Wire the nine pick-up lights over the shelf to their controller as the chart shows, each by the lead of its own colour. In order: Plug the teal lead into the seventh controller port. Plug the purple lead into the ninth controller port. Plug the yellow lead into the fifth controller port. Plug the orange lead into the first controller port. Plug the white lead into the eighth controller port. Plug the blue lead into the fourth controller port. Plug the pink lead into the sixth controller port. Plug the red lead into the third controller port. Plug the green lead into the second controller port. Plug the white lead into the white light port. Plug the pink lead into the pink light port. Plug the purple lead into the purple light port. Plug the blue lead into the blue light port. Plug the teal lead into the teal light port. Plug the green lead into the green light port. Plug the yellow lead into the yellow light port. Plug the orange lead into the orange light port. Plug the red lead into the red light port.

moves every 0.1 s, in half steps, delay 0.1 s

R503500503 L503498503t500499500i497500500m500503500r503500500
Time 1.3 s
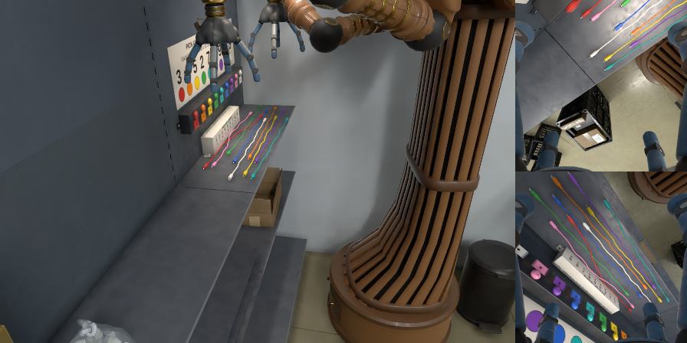C528 R515579663500600499488499401195t500390679i609500679m500609679r391500679e555553578 L468576548500600500512500599195t500610679i610500679m500390679r390500679e538508471

Lt500495501i491500502m500509502r509500502
R502498502 Lt500491503i483500505m500517505r517500505
L504498501t500491502i483500504m500517504r517500504
Lt500493502i482500504m500518504r518500504
Lt500495500i482500502m500515502r518500502
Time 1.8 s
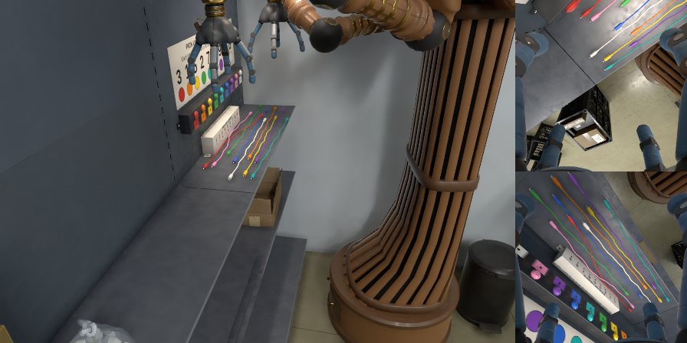C528 R515579663500600500488500401195t500390679i609500679m500609679r391500679e555553578 L468576548500600500512500599172t500600681i592500683m500408683r408500683e538508471

Lt500494501i482500502m500512501r518500502
Lt500494500i486500500m500509500r514500500
Lt500493500i490500499m500507499r510500499
Lt500493500i493500499m500506499r507500499
Lt500491499i494500499m500506499r506500499
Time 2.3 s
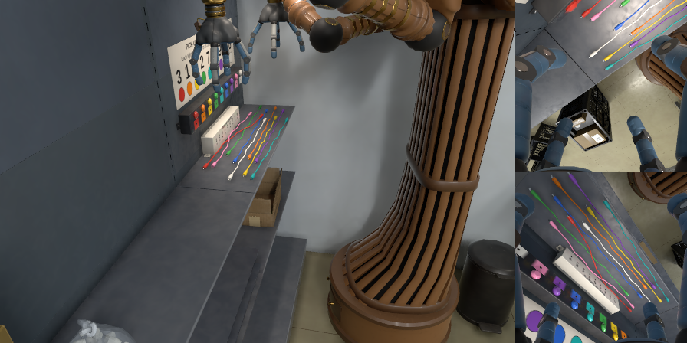C528 R515579663500600500488500401195t500390679i609500679m500609679r391500679e555553578 L468576548500600500512500599143t500589682i569500684m500426684r431500684e538508471

Lt500490498i494500498m500505498r506500498
Lt500490498i495500498m500505498r505500498
Lt500491498i495500498m500505498r505500498
Li495500498m500506498r505500498
Li495500498m500506498r505500498
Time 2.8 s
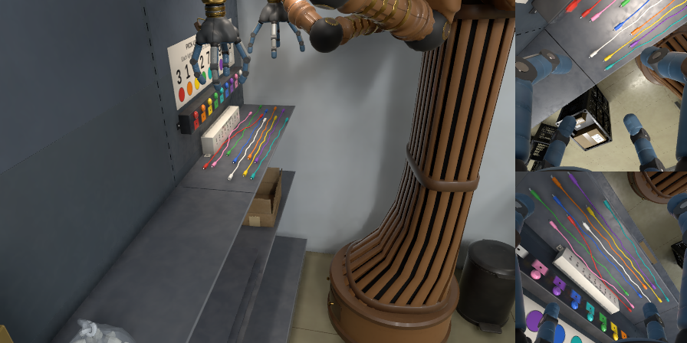C528 R515579663500600500488500401195t500390679i609500679m500609679r391500679e555553578 L468576548500600500512500599119t500574679i560500681m500435681r440500681e538508471

L505496505i495500498m500506498r505500498
hold
Lt500499500i498500499m500502499r502500499
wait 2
Rt500504500i493500501m500493501r507500501
Rt500508502i483500505m500483505r517500505
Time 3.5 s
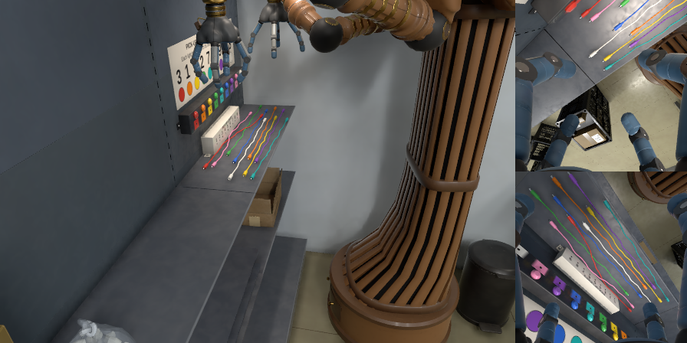C528 R515579663500600500488500401195t500390679i609500679m500609679r391500679e555553578 L468576548500600500512500599112t500572679i555500679m500441679r445500679e538508471

Rt500509503i482500505m500482505r518500505
Rt500509502i482500504m500482504r518500504
Ri482500503m500486502r518500503
Rt500505500i484500502m500489501r516500502
Rt500507500i487500500m500492500r513500500
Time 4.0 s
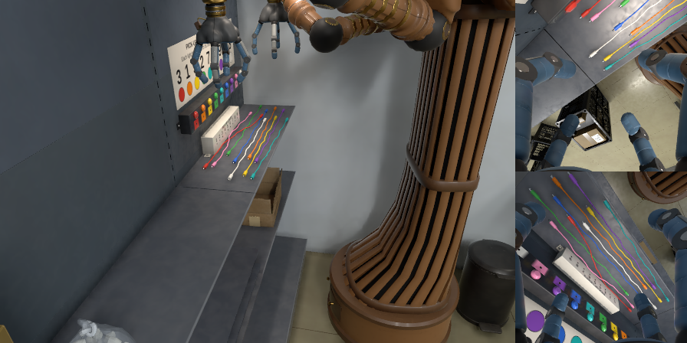C528 R515579663500600500488500401161t500404682i582500685m500584685r418500685e555553578 L468576548500600500512500599112t500572679i555500679m500441679r445500679e538508471

Rt500508500i492500499m500493499r508500499
Rt500508500i493500499m500494499r507500499
Rt500509499i494500499m500494499r506500499
Rt500510499i494500499m500494499r506500499
Rt500511498i494500499m500494499r506500499
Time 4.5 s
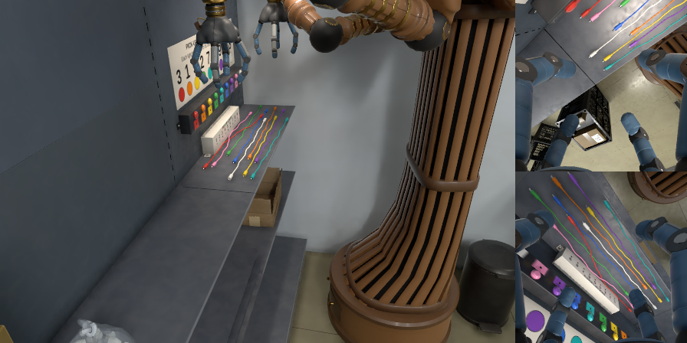C528 R515579663500600500488500401139t500415681i569500684m500574684r431500684e555553578 L468576548500600500512500599112t500572679i555500679m500441679r445500679e538508471

Rt500509498i495500498m500495498r505500498
Ri495500498m500495498r505500498
R505498505i496500498m500495498r504500498
R507498505i495500498m500495498r505500498
Ri495500498m500495498r505500498
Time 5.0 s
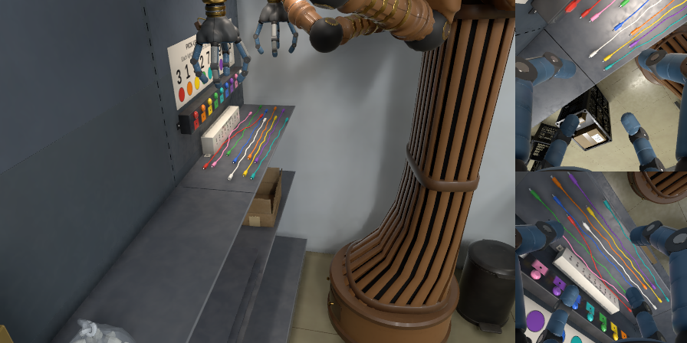C528 R516579663500600500488500401118t500428679i560500682m500565681r440500682e555553578 L468576548500600500512500599112t500572679i555500679m500441679r445500679e538508471

Ri496500498r504500498
Rm500498499
hold
B499502500
B497507498
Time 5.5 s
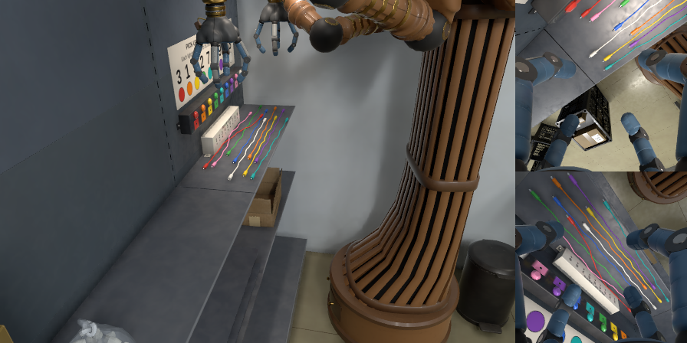C528 R516579663500600500488500401112t500428679i555500679m500560679r445500679e555553578 L468576548500600500512500599112t500572679i555500679m500441679r445500679e538508471

B493515496
B489523494
B485530493
B483537491
B480542490
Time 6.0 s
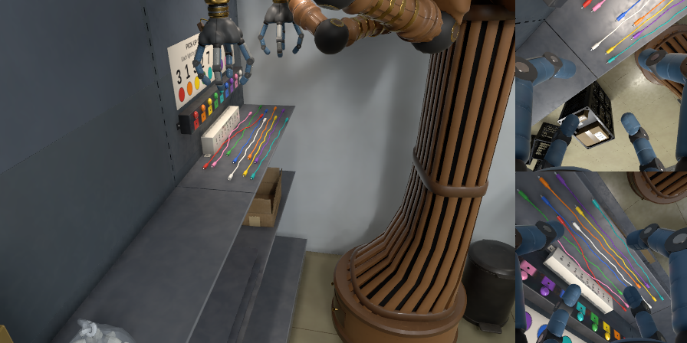C528 R521579654500600499486499401112t500428679i555500679m500560679r445500679e558553569 L471576540500600500514500599112t500572679i555500679m500441679r445500679e540508462

B478547489
B477550488
B476552487
B475553487
B476553487
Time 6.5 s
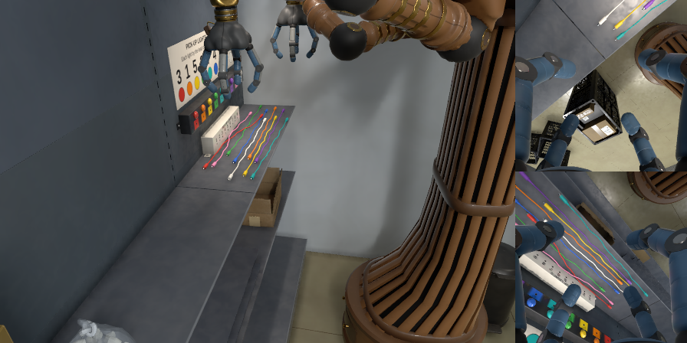C528 R533579630500600500482500402112t500428679i555500679m500560679r445500679e566553546 L478576519500600500518500598112t500572679i555500679m500441679r445500679e543508439

B477551487
B477548488
B479545489
B481540490
B484534491
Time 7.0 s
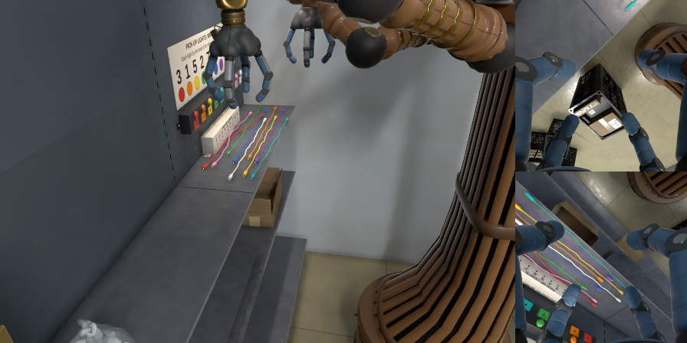C528 R545578605500600500477500403112t500428679i555500679m500560679r445500679e573553517 L484576496500600500523500597112t500572679i555500679m500441679r445500679e544508412

B487528493
B490520495
R502500506 B494512497
hold
hold
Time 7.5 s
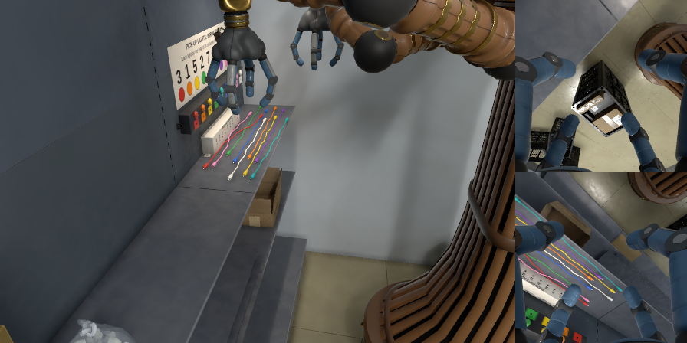C528 R549578597500600500475500403112t500428679i555500679m500560679r445500679e575553509 L486576489500600500525500597112t500572679i555500679m500441679r445500679e544508404

hold
hold
hold
hold
hold
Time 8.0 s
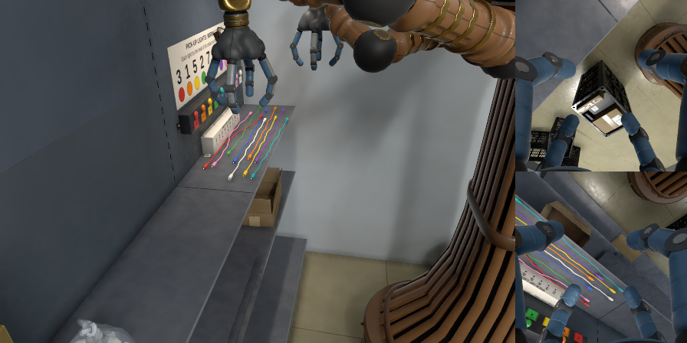C528 R548579598500600500475500403112t500428679i555500679m500560679r445500679e575553508 L485576490500600500525500597112t500572679i555500679m500441679r445500679e545508404

hold
hold
L503498503m500510501
Lm500507503
Lm500507502
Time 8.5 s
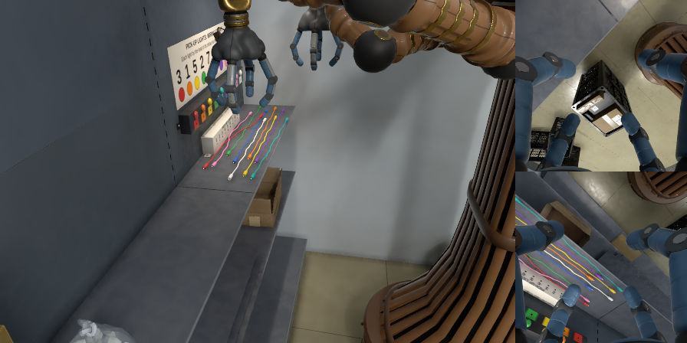C528 R548579598500600500475499403112t500428679i555500679m500560679r445500679e575553508 L485576490500600500525500597108t500572679i555500679m500445679r445500679e545508404

Lm500516496
Lm500516496
Lm500516495
Lm500515494
Lm500515494
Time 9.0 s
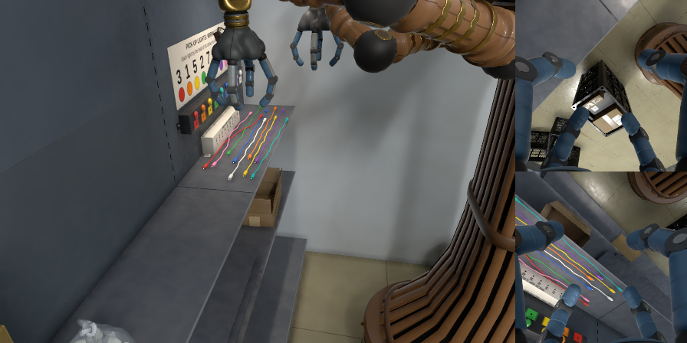C528 R548579597500600500475500403112t500428679i555500679m500560679r445500679e575553508 L485576489500600500525500597088t500572679i555500679m500465676r445500679e545508403

Lm500515493
Lm500514492
Lm500514492
Lm500513491
Rm500489500 Lm500512490
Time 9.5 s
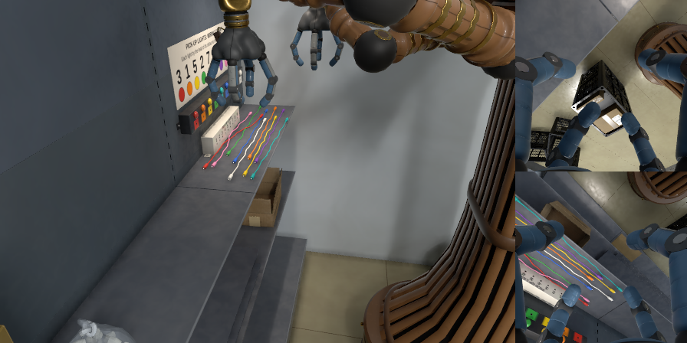C528 R548579597500600500475500403112t500428679i555500679m500560679r445500679e575553508 L485576489500600500525500597065t500572679i555500679m500488664r445500679e545508403

Rm500493503 Lm500512490
Rm500493502 Lm500511489
Rm500484496 Lm500511489
Rm500484496 Lm500510489
Rm500484495 Lm500509488
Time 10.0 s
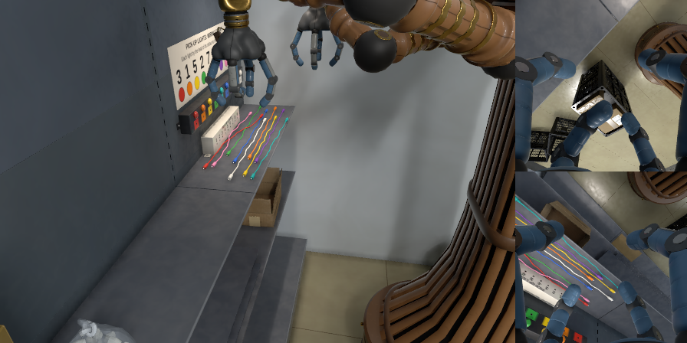C528 R548579597500600500475500403097t500428679i555500679m500544678r445500679e575553508 L485576489500600500525500597047t500572679i555500679m500506648r445500679e545508403

Rm500485494 Lm500509488
Rm500485494 Lm500508488
Rm500485493 Lm500507487
Rm500486492 Lm500506487
Rm500486492 Lm500506487
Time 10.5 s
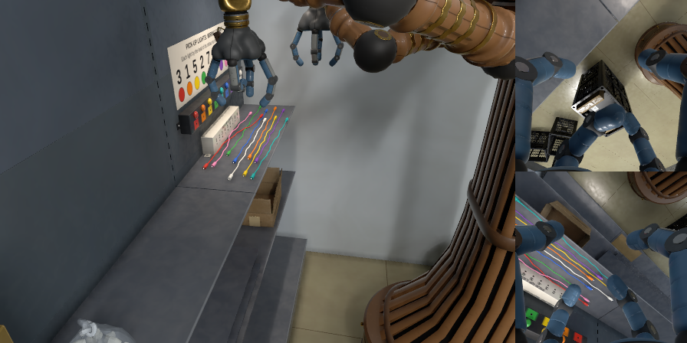C528 R548579597500600500475500403071t500428679i555500679m500519668r445500679e575553508 L485576489500600500525500597034t500572679i555500679m500519627r445500679e545508403

Rm500487491 Lm500505489
Rm500488491 Lm500505491
R504498501m500488490 Lm500503494
R504490501m500489490e500492500 L503488503e495496504
R503474501m500489489e499478503 L503472503e495480504
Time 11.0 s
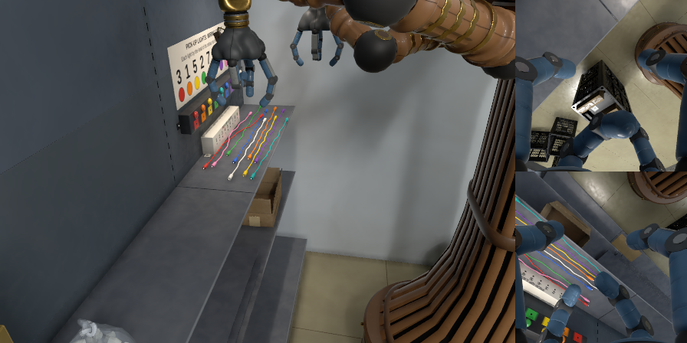C528 R548578597500600500475500403054t500428679i555500679m500501655r445500679e575553508 L485576489500600500525500597027t500572679i555500679m500525614r445500679e545508403

R503460503m500490489e499464503 L505458502e495466504
R505450502m500491488e497456503 L505450502e497458503
R505444502m500491488e497452503 L503444501e498456505
R503452503m500492488e497456503 L503450501e496462506
R503460503m500493488e499462503 L503458503e495468504
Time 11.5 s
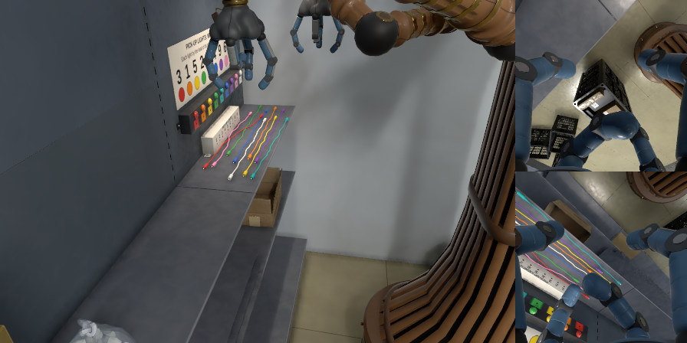C528 R549565597500600500475499403037t500428679i555500679m500485636r445500679e575540508 L485562489500600500525500597027t500572679i555500679m500526614r445500679e545495404

R503464501m500493487e499466503 L503462503e495468504
R503470501m500494487e500470500 L503470501e494472502
Rm500495488e500484500 Le494484502
Rm500495490 L505496502
hold
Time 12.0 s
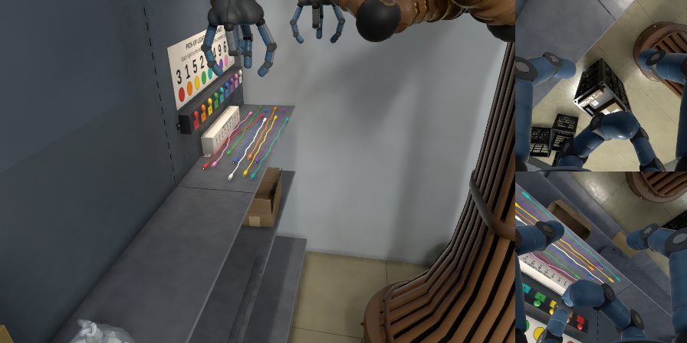C528 R549559597500600500475500403029t500428679i555500679m500477618r445500679e576533508 L485557489500600500525500597027t500572679i555500679m500526614r445500679e545488403

hold
hold
Lt500490500
Lt500485503
Lt500490505
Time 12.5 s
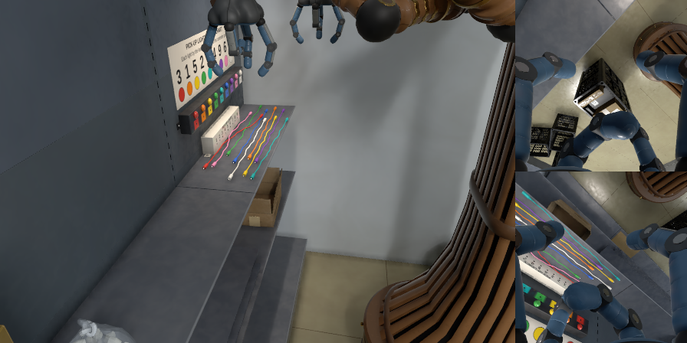C528 R548559597500600500475500403026t500428679i555500679m500474614r445500679e576534508 L485556489500600500525500597021t500566679i555500679m500526614r445500679e545488403

R503498503 Lt500487503
Lt500473494
Lt500468490
Lt500472490
Lt500478491
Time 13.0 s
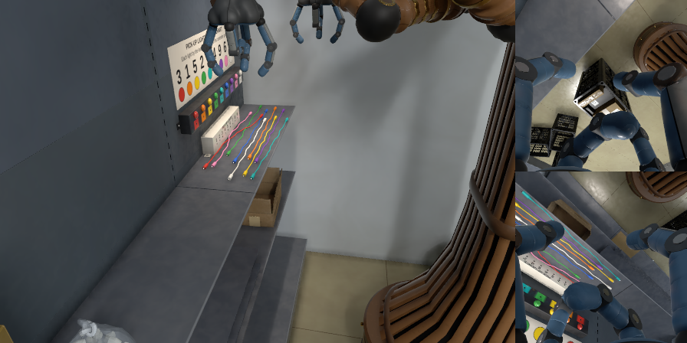C528 R548559597500600500475500403026t500428679i555500679m500474614r445500679e575534508 L485556489500600500525500597000t500530675i555500679m500526614r445500679e545488403

Lt500480491
Lt500481491
Lt500483490
Lt500483489
Rt500514500 Lt500484488
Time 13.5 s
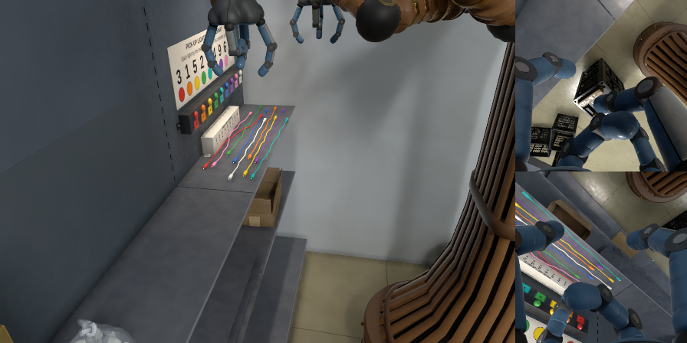C528 R548559597500600500475500403026t500428679i555500679m500474614r445500679e575534508 L485556489500600500525500597000t500498661i555500679m500526614r445500679e545488403

Rt500513504 Lt500485488
Rt500511504 Lt500485487
Rt500515502 Lt500485482
Rt500529493 Lt500485476
Rt500530490 Lt500485476
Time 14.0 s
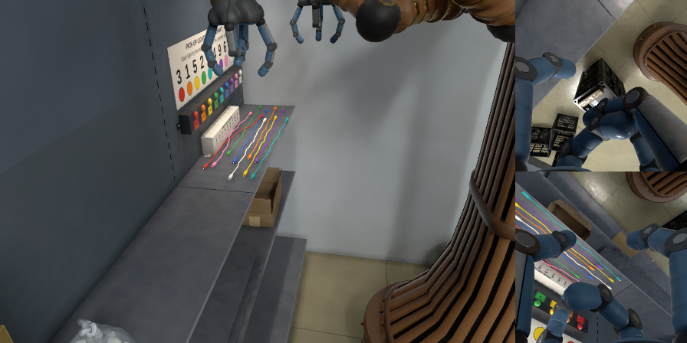C528 R548559597500600500475500403005t500449682i555500679m500474614r445500679e575534508 L485556489500600500525500597000t500484650i555500679m500524614r445500679e545488403

Rt500527490
Rt500521492 Lt500486479
Rt500519492 Lt500485479
Rt500518491
Rt500518490
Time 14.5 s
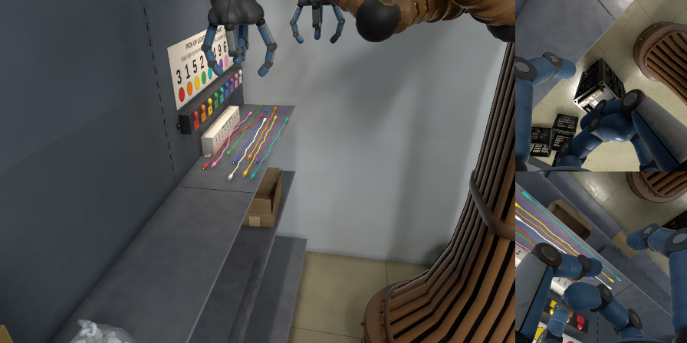C528 R548559597500600500475500403000t500491667i555500679m500474614r445500679e575534508 L485556489500600500525500597000t500481645i555500679m500523613r445500679e545488403

Rt500517489
Rt500516488
R501500504t500515487
R493502515508500504500t500515486e504496494 L504504505505496496500t500486477
R479506531517500505500t500516481e510486486 L503512509512492491500t500486476
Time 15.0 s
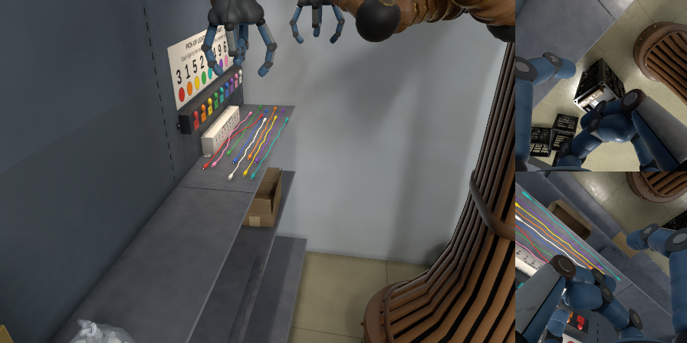C528 R548559598500600501475500403000t500513654i555500679m500475615r445500679e575534508 L486556490501600500525499597000t500481647i555500679m500523612r445500679e545488403

R465508545526500507500t500515476e510496488 L504520511519488489500
R454510555534500511500t500515476e506530498 L505528513526484484500t500486479
R447506558536500512500m500498499e503556503 L504534518527482481500
R443504559535500515500t500514479 L504536518527482481500
R442500557536500517500t500515480 L506536521527484481500
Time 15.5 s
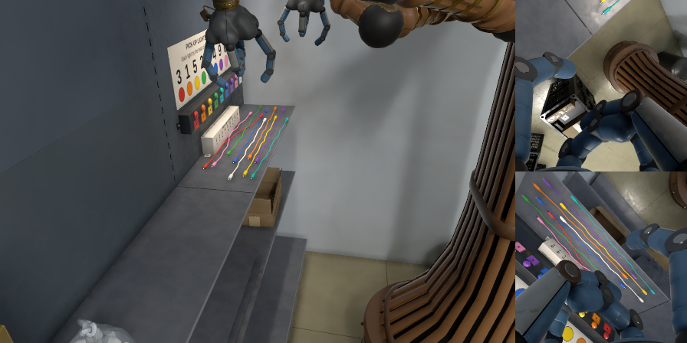C528 R533561614491595530474527407000t500519645i555500679m500477613r445500679e577540507 L486565494515596525507474596000t500480646i555500679m500522612r445500679e544504397

R445498552534500517500t500515479 L506540523527484480500
R443494548535500519500t500515479 L507542525525484480500
R442492545535500521500e510562511 L507544530525484480500t500486477
R440488541534500522500 L508546533527482480500t500486476
R439486537532500522500 L507548538527482480500
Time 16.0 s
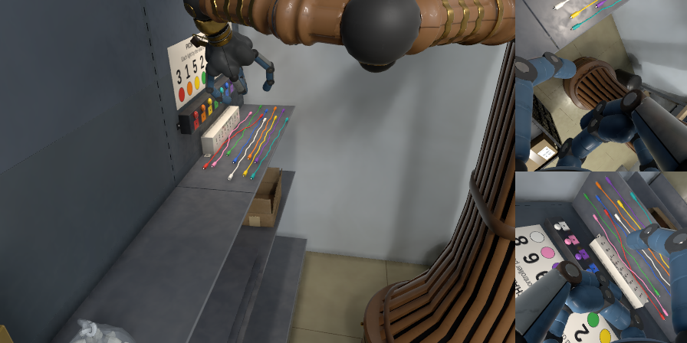C528 R518559627479581555468548418000t500519647i555500679m500477613r445500679e578554510 L488576502526584547487454588000t500480645i555500679m500522612r445500679e543520394

R440486535532498524500t500514477 L509548543527484480500t500486479
R441486532532498524500t500514476 L510548550527484481500
R445486529530498525500e516564522 L510546556525482480500
R445486524529498526500t500515480 L511546560525482480500
R447486519527496528500t500514480 L513544564525482480500
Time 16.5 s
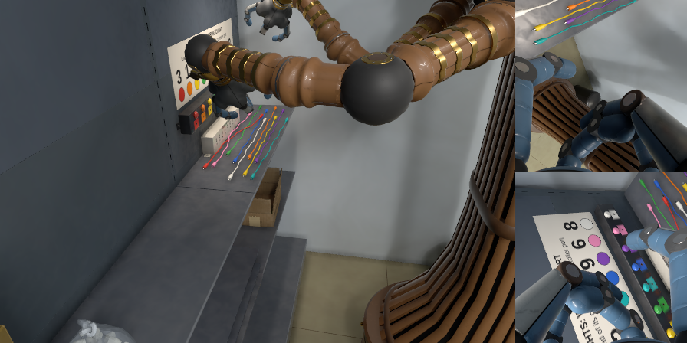C528 R499554637464553576455562435000t500520645i555500679m500477613r445500679e582573517 L490590517532561572461439569000t500480646i555500679m500522612r445500679e545548395

R449488519527496528500 L512544568525482480500
R454492519527496528500e521566533 L514542574525480480500t500486476
R456496520526494529500e524566536 L516542577525480480500t500486476
R461498523526494529500t500514478e524566542 L516538579525480480500
R467502525526494529500t500514477e525566546 L515536582523478481500t500486479
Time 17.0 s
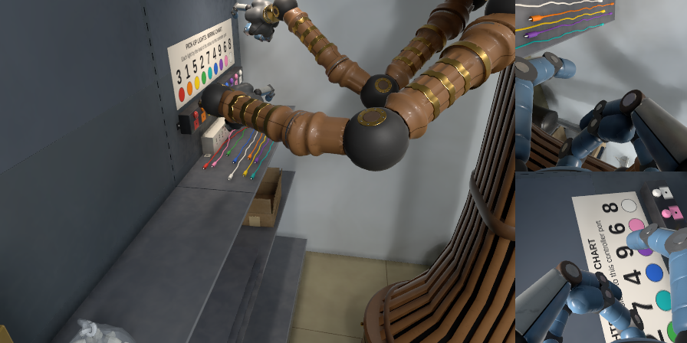C528 R486551642452526584442563448000t500519647i555500679m500477612r445500679e586587523 L493600536528539588440436548000t500480644i555500679m500522612r445500679e548567401

R476508532526492529500t500514476e527568552 L516534584521476482500
R482510545527490528500e526566561 L518532583521476482500
R492506560527490526500t500515479e523562568 L519530582520474480500t500486479
R500500570528488524500e519554574 L522528584518474480500t500486478
R503486571531486521500e515548582 L523526579517474481500
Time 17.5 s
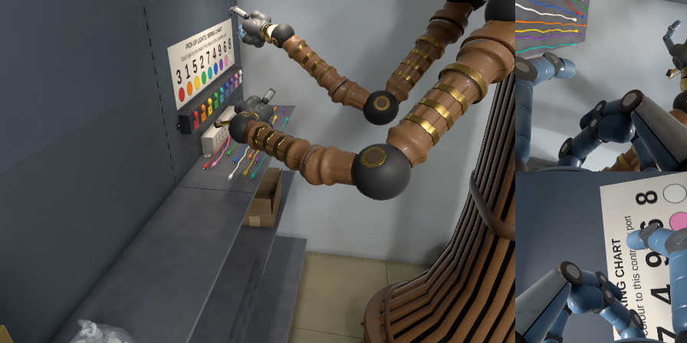C528 R480551656444489582430558459000t500520646i555500679m500477613r445500679e594606541 L497610561511515598418445518000t500480646i555500679m500523612r445500679e557593413

R503470567530482519500e512544591 L523524575515472482500t500486476
R503460548527480516500e514540597 L522520566513472483500
R500452528524480513500 L521516556511474483500
R498450511523480511500 L522514547509476484500t500486479
R496448501522480509500t500514475 L521512541507478485500
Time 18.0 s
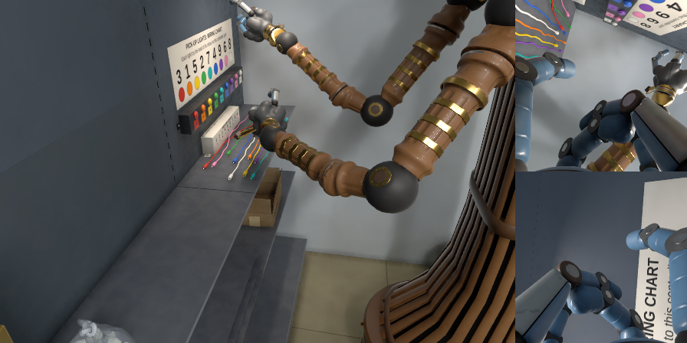C528 R479540667436465568428558462000t500520648i555500679m500477612r445500679e597615561 L501615578491504600409459494000t500480644i555500679m500522612r445500679e564604420

R496448495521480510500t500514476 L520510537507478485500
R500448487519480510500t500514480 L518508532505478485500t500486479
R501448478519480510500t500514480 L519508527503478484500t500486478
R501444474519480512500 L520506525503478484500
R502446470519480510500 L520504518503478484500t500486476
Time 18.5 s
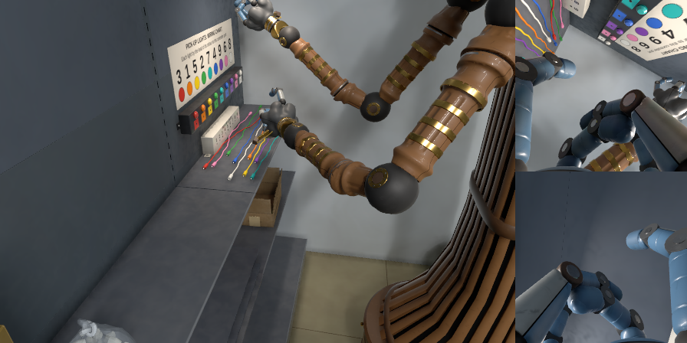C528 R477525663430448549429559461000t500520646i555500679m500478612r445500679e602620584 L505618587471502596407474473000t500480647i555500679m500523612r445500679e566607423

R504446464519480510500 L518502515503478484500
R506446457519478510500t500514477 L519502510501480485500
R504448447518476508500 L518500504498480484500t500486479
R503452439517476506500t500514475 L517498500498478482500
R500468430515476501500 L515498494497478480500
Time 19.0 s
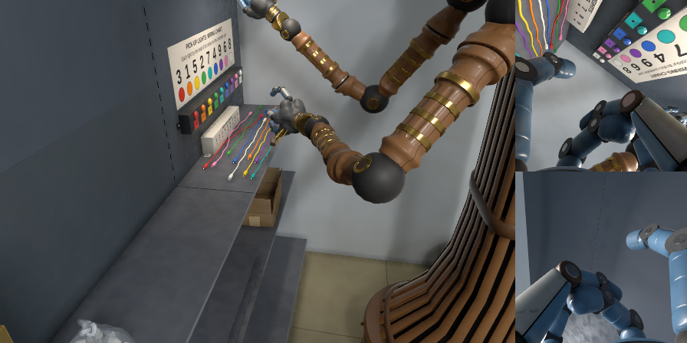C528 R477510651428436526432559457000t500520646i555500679m500477612r445500679e607619604 L509619589453508588412489454000t500480645i555500679m500522612r445500679e559601425

R493482422515474494500t500514479e521482582 L513496489497478480500t500486479
R488502419512474487500e521480582 L510492481497476480500t500486478
R480524409511474479500e527476586 L507490474496476476500
R477548415511480472500e527476580 L505488466492476473500t500486476
R478564423510484469500e525476569 L499488458490478474500
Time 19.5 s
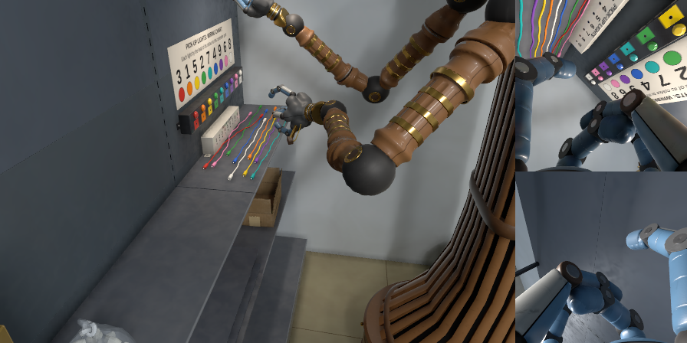C528 R473511629418443504449570451000t500520646i555500679m500477612r445500679e613615622 L510618584438523575424505436000t500480647i555500679m500523611r445500679e554597427

R481574430509486467500e522476560 L490488450488480473500
R484580438509488467500t500514477 L483488442487480471500t500486480
R488584445509490467500t500514476 L477494436485484469500t500486480
R493588451508494465500 L469498433485488469500
R499588456508496465500t500514479 L464502430482490468500
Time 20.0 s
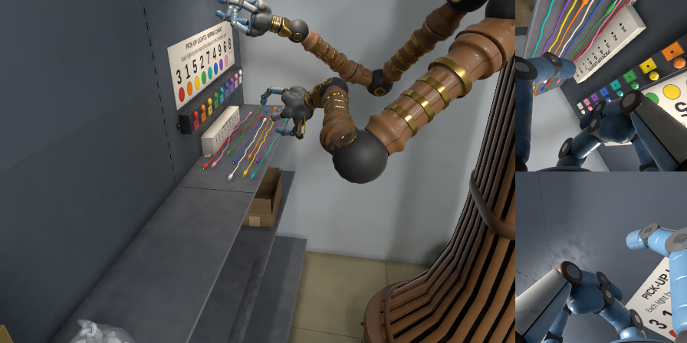C528 R467536611404473492479586453000t500520644i555500679m500477612r445500679e621612635 L505618566437551558440515422000t500480646i555500679m500522612r445500679e546584421

R505588460508496465500 L460510425482492468500
R509592467508498465500e511492517 L458512421484494468500t500486477
R515592471509500467500e510498509 L458514421483496466500
R520592473509502467500e507498508 L458514420483496466500t500486476
R525594482510502464500e507498508 L457514418487496464500
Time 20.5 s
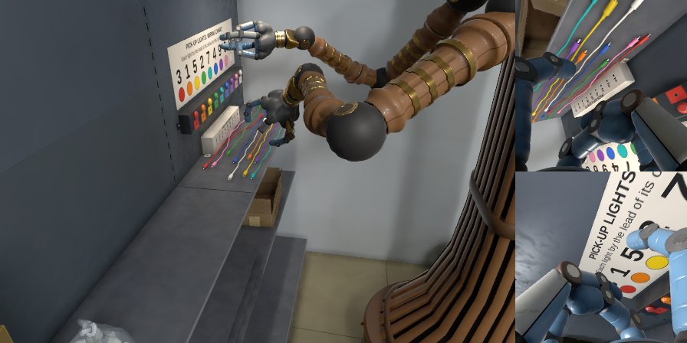C528 R469561602400501491504591459000t500520646i555500679m500477612r445500679e625612637 L495623547452575545449518416000t500480645i555500679m500523612r445500679e542569412

R529594487511504466500t500514477e508500505 L458512415489494464500t500486480
R535590491511506466500t500514476e510502503 L459508411491494465500t500486480
R541588496511506466500e508504499 L461502410493494464500
R545586501512508468500t500514479 L460494408496492465500
R549584506512510468500 L465492417499490468500
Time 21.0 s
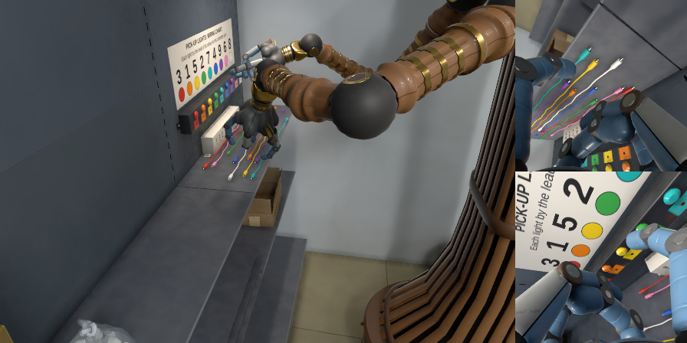C528 R478589600405532498531589467000t500520644i555500679m500477612r445500679e630614637 L485627522478591536461525411000t500480646i555500679m500522612r445500679e542553402

R555582510512510468500 L474490435500492477500t500486477
R559578517514512467500 L484490461501494485500
R563572522514514469500 L493494486t500486476
R569568526514514469500 L499498498
R572564529514516469500t500514477 Lt500486480
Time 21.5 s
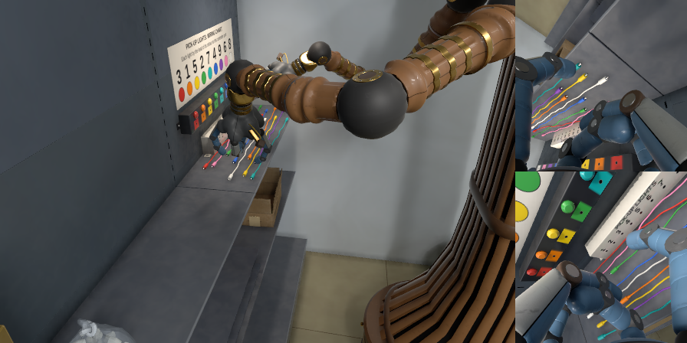C528 R494612604419556514552581472000t500520646i555500679m500477612r445500679e636618635 L480625510491593535471531410000t500480644i555500679m500522612r445500679e544551398

R568552528516514473500t500514476 Lt500486480
R553536523512512481500
R533520515508508486500t500514480
R515510507504504492500t500514480
Lt500486477
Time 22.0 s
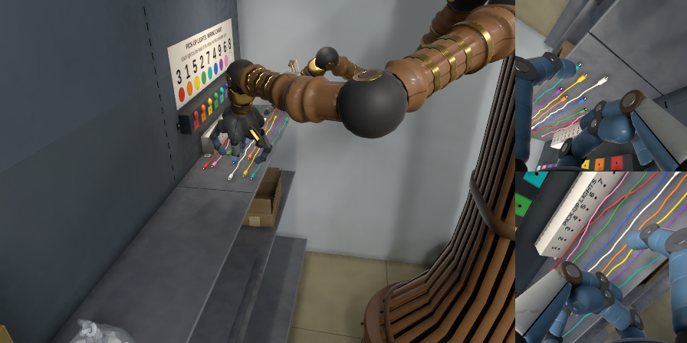C528 R509623610432568527563573475000t500520645i555500679m500477612r445500679e641620634 L480625510491593535471531409000t500480646i555500679m500523611r445500679e544551398

hold
Lt500486476
Rt500514478
Rt500514477 Lt500486480
R503496501t500514476 L502498499t500486480
L501498497
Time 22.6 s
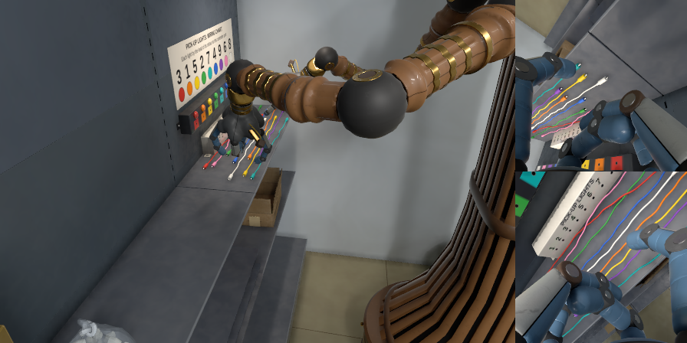C528 R509623610432568528563573474000t500520645i555500679m500477612r445500679e640620634 L480626510490593535471531409000t500480645i555500679m500522612r445500679e544551398

R502498499t500514480
Rt500514480
hold
Ri490500500r510500500 Lt500486476
Ri493500502r507500502
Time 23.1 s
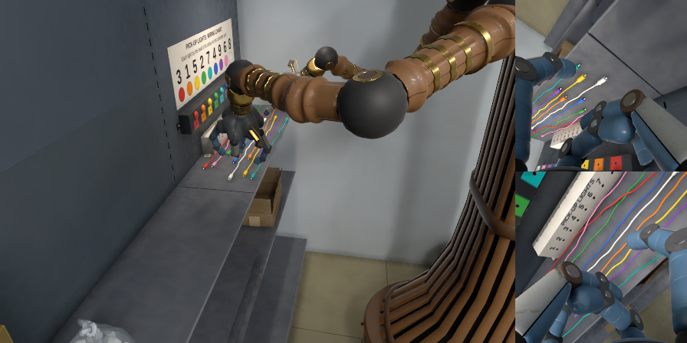C528 R508623610432568528563573474000t500520646i555500679m500477612r445500679e640620634 L480626509491593535471531409000t500480647i555500679m500523611r445500679e544551398

Rt500514477i493500502r507500502
Ri493500502r507500502 Lt500486480
Rt500514476i493500502r507500502 Lt500486480
Ri493500501r507500501
Rt500514479i493500501r507500501 Lt500486479
